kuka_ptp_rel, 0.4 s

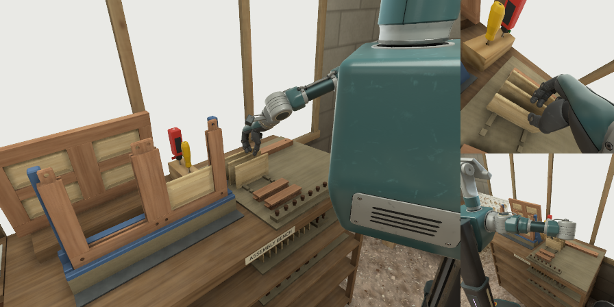R joints 82 90 -106 117 35 -50 77, 467 -417 146, 8 -3 -100, 91 -41 8, 18, tips 15 31 124, 24 63 126, 6 63 125, -10 40 66, -22 39 59. Torso joints 761. Base. Camera 69 388 567, 47 -77 -43, -87 -49 -8

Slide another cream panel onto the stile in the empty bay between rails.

PTP_REL {A1 -1.01, A2 -0.36, A3 -0.62, A4 -1.09, A5 -1.39, A6 1.45, A7 1.15}
GRIP(17.9)
